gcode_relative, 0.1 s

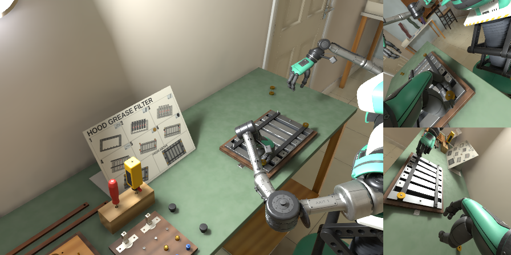R 470 -403 152, 0 -1 -100, 63 78 -1, 37, tips 15 21 124, 24 73 126, 7 73 125, -10 40 66, -21 39 60. L 455 65 53, 0 0 -100, 46 89 0, 16, tips 16 -30 124, 24 -63 126, 5 -59 125, -10 -43 56, -22 -42 51. Base. Camera 227 1054 991, 39 -68 -62, -87 -50 1

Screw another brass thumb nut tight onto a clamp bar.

T2 G91 G1 X0.0 Y0.0 Z0.0 A0.0 B0.0 C0.0 S13.5
T2 M100 (thumb) 6.1 29.1 11.1
T2 M100 (index) 3.2 -20.3 7.2
T2 M100 (middle) -0.5 -11.0 5.0
